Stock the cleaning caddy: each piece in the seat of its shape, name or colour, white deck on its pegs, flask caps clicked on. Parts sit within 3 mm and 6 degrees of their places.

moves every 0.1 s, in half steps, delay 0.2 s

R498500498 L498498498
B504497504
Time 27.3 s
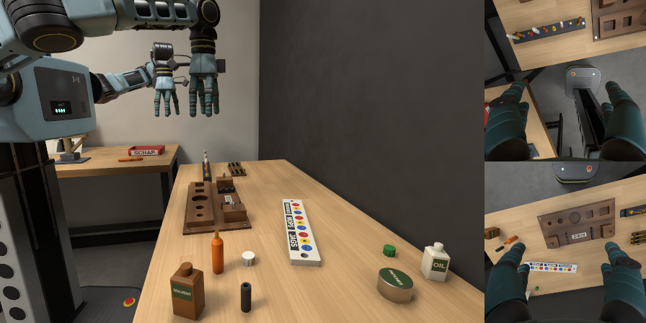C514 R477508405500600500503500600112t519434631i519566631m481566631r481434631e417467360 L428513487500600500496500400112t519566631i519434631m481434631r481566631e390471552

B513488515
B524477529
R504504491 B534469540
B540465545
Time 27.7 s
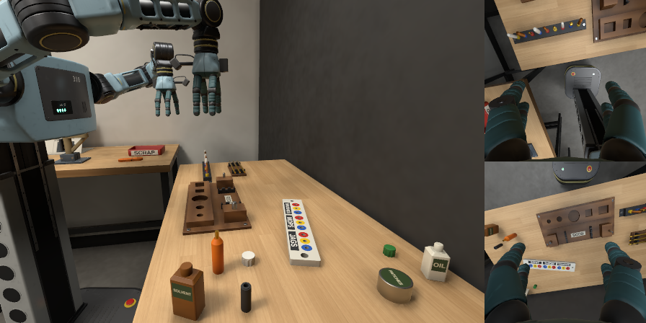C514 R483507407500600499499501600112t519434631i519566631m481566631r481434631e425467358 L430513487500600499501499400112t519566631i519434631m481434631r481566631e391471549

B540464545
B535468540
B526477531
L489498504 B514488517
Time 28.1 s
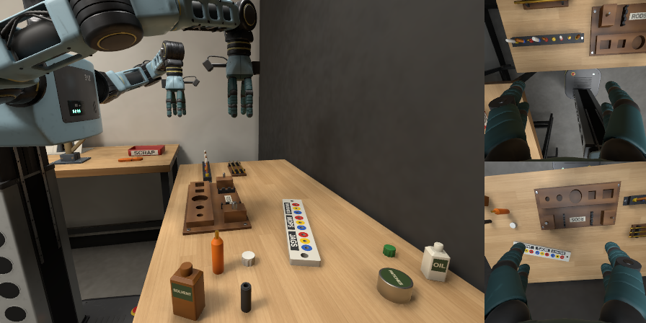C514 R504509409500600500486500599112t519434631i519566631m481566631r481434631e450467355 L441513482499600500513500401112t519566631i519434631m481434631r481566631e391471540

hold
hold
hold
hold
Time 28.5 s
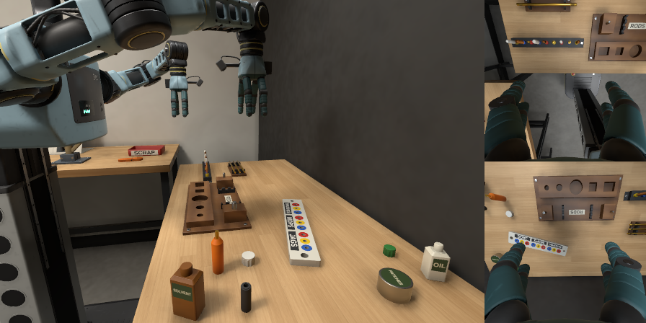C514 R506508411500600500483501599112t519434631i519566631m481566631r481434631e456467355 L441513482500600500516500401112t519566631i519434631m481434631r481566631e391471539

hold
hold
hold
hold
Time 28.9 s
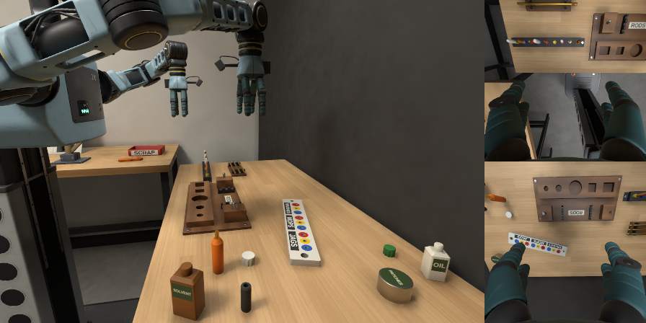C514 R507508411500600500483500599112t519434631i519566631m481566631r481434631e456467355 L442513482499600500516500401112t519566631i519434631m481434631r481566631e392471539

R495502483t500507500i500493500m500493500r500507500 L505498505500490500500
R497508462t500512500i500488500m500488500r500512500 L519502513500478500500
R499530427t500511500 L539516525500456500500
R499550396500498500500t500511499i500489499m500489499r500511499 L558530536500434500500
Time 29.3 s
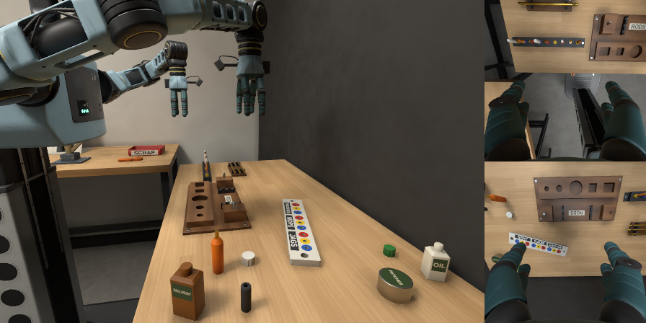C514 R506509408500600500483500599099t519443631i519558632m481558632r481442632e456467353 L443513484499600500524500403112t519566631i519434631m481434631r481566631e392472539

R497568372t500511500i500489500m500489500r500511500 L572546548502416500500
R496578360500496500500t500511500i500489500m500489500r500511500 L583556554502404500500
R496582356t500512500i500488500m500488500r500512500 L588562559502398500500e531508490
R495584354t500512500i500489500m500489500r500511500 L591564562502396498500e534506488
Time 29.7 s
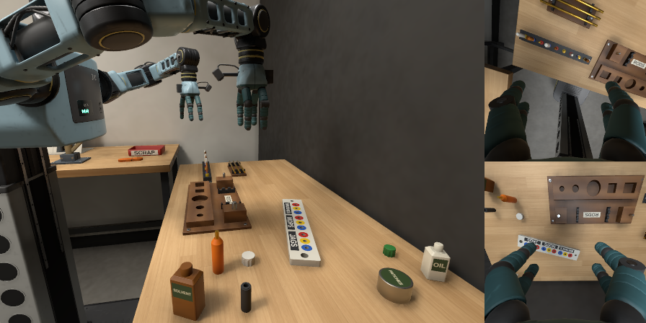C514 R507519390501600500482500598077t519454631i519547631m481547631r481453631e453472335 L454520491499600499560500420112t519566631i519434631m481434631r481566631e395474538

R495584354500498502500t500512500i500489500m500489500r500511500 L589564565502394498500e538506485
R493584355t500511500i500488500m500488500r500512500 L589564565502394498500
R493584355498496500500t500505500i500489500m500489500r500511500 L584564560502400498500
R495584354t500504500i500495500m500495500r500505500 L577562553504410497500
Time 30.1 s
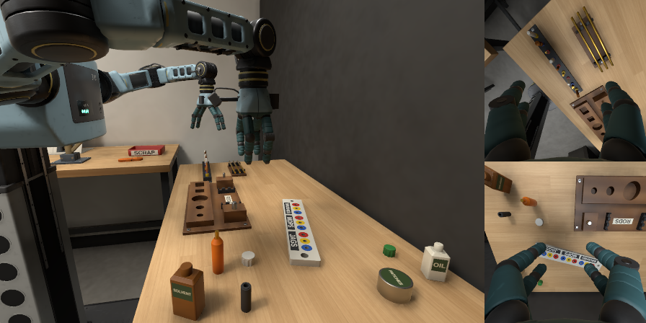C514 R506535363500600501480499598048t519470631i519533631m481533631r481467631e446480318 L471532503499600499597501477112t519566631i519434631m481434631r481566631e401475536

R495584354 L556554540504434497500
R496584356500498500500t500507498i500493498m500493498r500507498 L536544528502456498500
R495582363t500501500i500498500m500498500r500502500 L517528513
R495578375500498498500e474522478 L507514505502490498500
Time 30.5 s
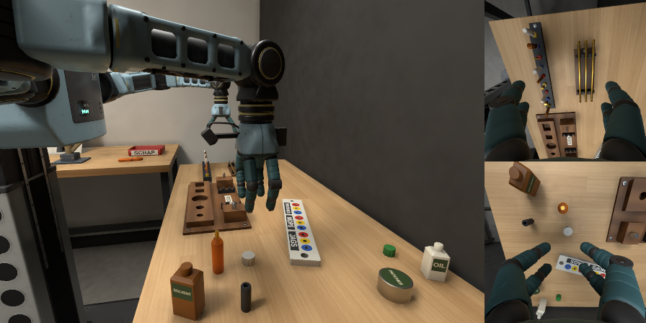C514 R507550338500600501479499598037t519474630i519527631m481527631r481473631e437486308 L480541510499600499599501514112t519566631i519434631m481434631r481566631e407478533

R495566405498498498500e485514486
R497552440
R496530470
R498514490
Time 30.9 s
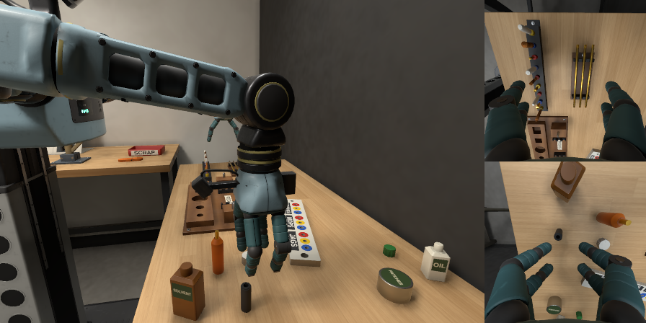C514 R506560323500600500478500597039t519473631i519528631m481528631r481472631e433489304 L481542510500600500599500517112t519566631i519434631m481434631r481566631e408478532

R498502498
L496498501
hold
hold
hold
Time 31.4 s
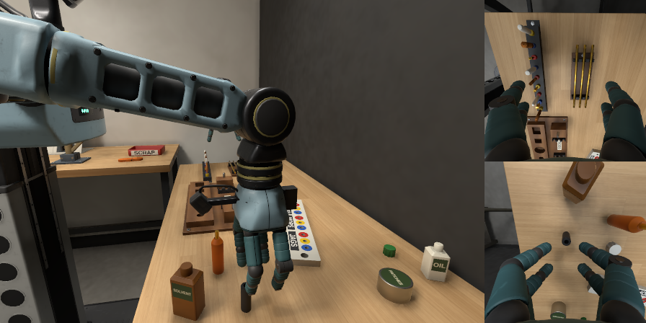C514 R506562322500600500478500597039t519473631i519528631m481528631r481472631e433490304 L481542510500600500599500517112t519566631i519434631m481434631r481566631e408478533

hold
R496496503 L496498501
hold
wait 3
R498514502t500505500i500494500m500494500r500506500
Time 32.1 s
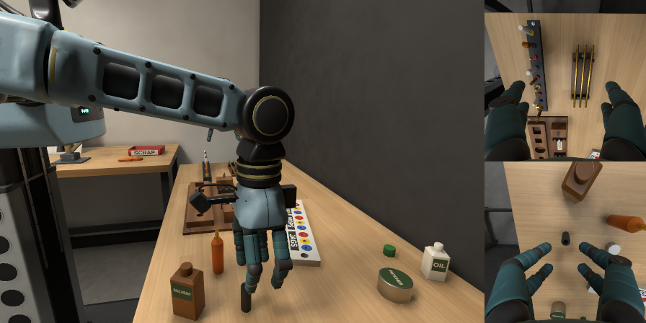C514 R506562322500600500478500597039t519473631i519528631m481528631r481472631e433490304 L481542510500600500599500517112t519566631i519434631m481434631r481566631e408478533

R498528502
R498538502t500505500
R498538502t500505500i500494500m500494500r500506500
R498528502t500505500i500494500m500494500r500506500
R496518501t500505500i500494500m500494500r500506500
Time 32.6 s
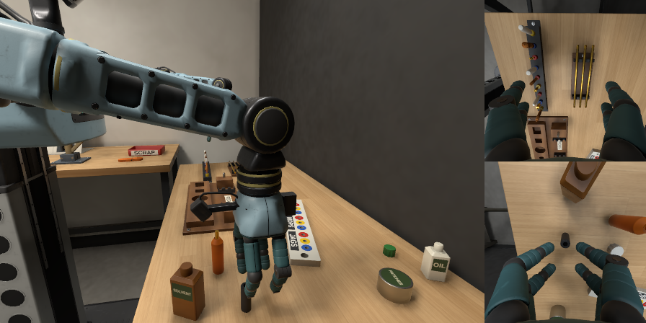C514 R506566322500600500478500597029t519478631i519522631m481522631r481478631e434491305 L481542510500600500599500517112t519566631i519434631m481434631r481566631e408478533

R496508501t500505500i500494500m500494500r500506500
Rt500505500i500494500m500494500r500506500
R498500500t500505500i500494500m500494500r500506500
Rt500501500i500499500m500494500r500506500
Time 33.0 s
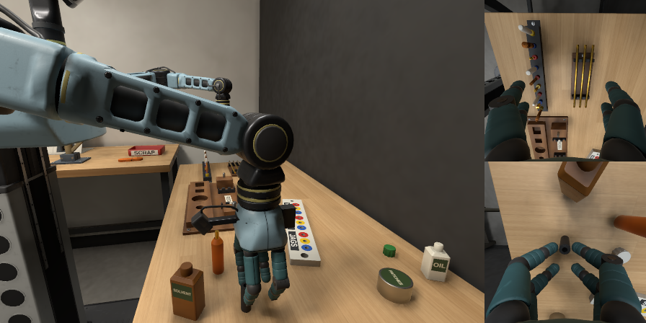C514 R506570323500600500478500597016t519484631i519516631m481516631r481484631e434492305 L481542510500600500599500517112t519566631i519434631m481434631r481566631e408478533

Rm500494500r500506500
Rm500494500r500506500
Rm500494499r500506499
Rt500506498i500490497m500494497r500506497
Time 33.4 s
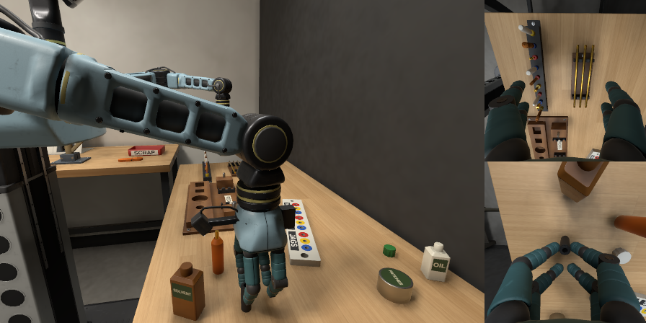C514 R506570323500600500478500597014t519485632i519515632m481508631r481492631e434492305 L481542510500600500599500517112t519566631i519434631m481434631r481566631e408478533

Rt500511496i500483493m500488493r500512493
Rt500515494i500478490m500483490r500517490
Rt500514494
hold
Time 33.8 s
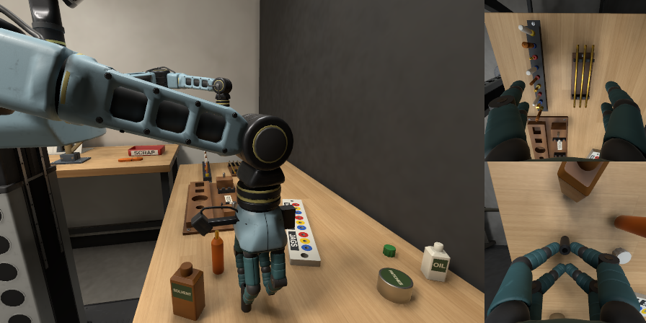C514 R506570323500600500478500597011t519486631i519513631m481506630r481494630e434492305 L481542510500600500599500517112t519566631i519434631m481434631r481566631e408478533

R498496500m500484491r500516491
R498490500i500479490
R498478500
R498460500
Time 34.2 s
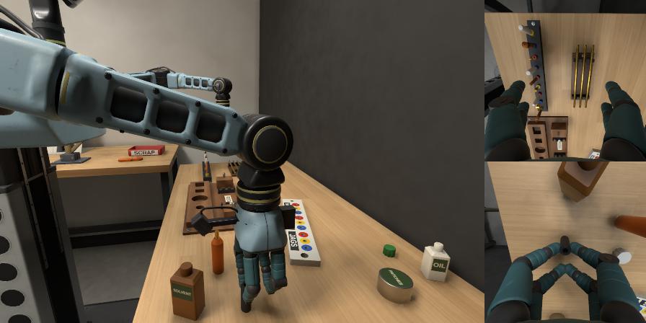C514 R506570323500600500478500597010t519487631i519513631m481505630r481495630e434492305 L481542510500600500599500517112t519566631i519434631m481434631r481566631e408478533

R498428500
R495398507500498500500
R483382532500486500500
R471388560500470502500
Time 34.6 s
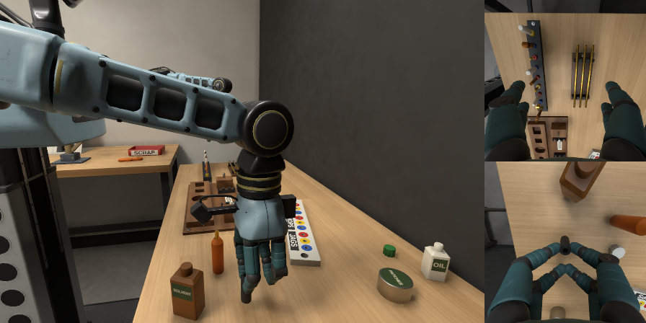C514 R506562322501600500478500597010t519487631i519513631m481505630r481495630e433489304 L481542510500600500599500517112t519566631i519434631m481434631r481566631e408478533

R455418596500450502500
R443454620500436502500
R434482638500428500500e510488508
R431496645500426500500e521488516
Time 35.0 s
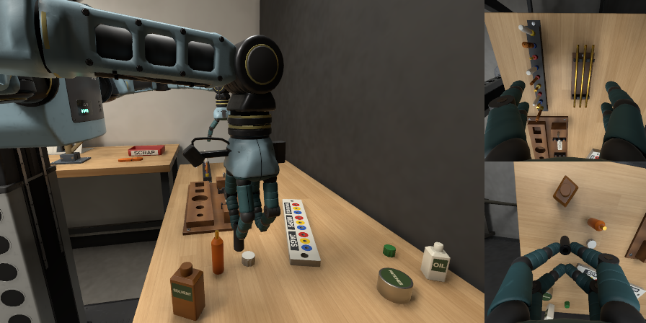C514 R501545333501600500460500592010t519487631i519513631m481505630r481495630e430486302 L481542510500600500599500517112t519566631i519434631m481434631r481566631e408478533

R429500645500426502500e531486525
R429500645500424502500
R431500645502424502500
R431502645502424502500
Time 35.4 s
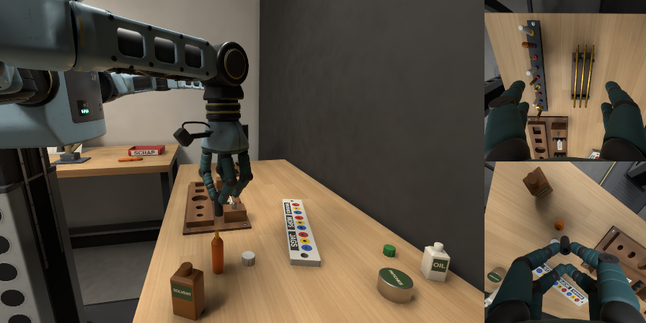C514 R489544360501600499422501563010t519487631i519513631m481505630r481495630e434484306 L481542510500600500599500517112t519566631i519434631m481434631r481566631e408478533

R431514643502426502500
R435530634500430502500
R448564603502446502500
R466590567502464502500
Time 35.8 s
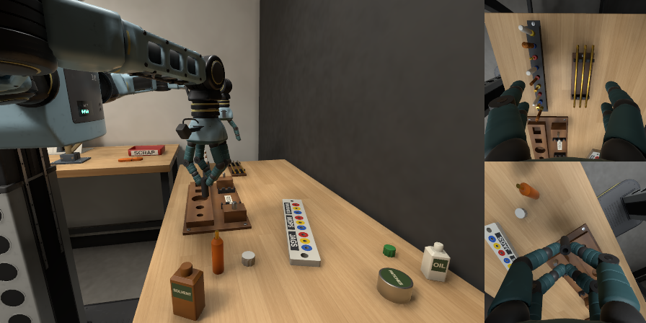C514 R479545381501600499404501529010t519487631i519513631m481505630r481495630e444483315 L481542510500600500599500517112t519566631i519434631m481434631r481566631e408478533

R480590534e524530532
R490572514502492500500
R494542503
hold
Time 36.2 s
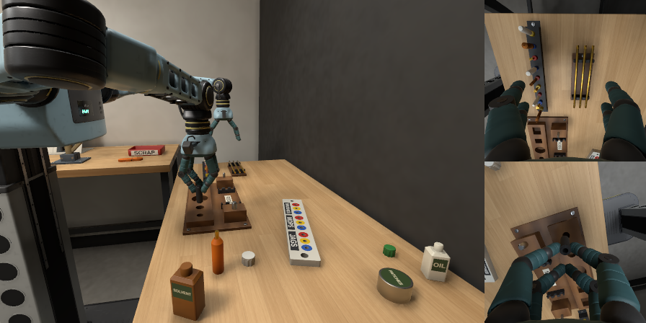C514 R474558392500600499400500510010t519487631i519513631m481505630r481495630e449487322 L481542510500600500599500517112t519566631i519434631m481434631r481566631e408478533

hold
R498500500
hold
hold
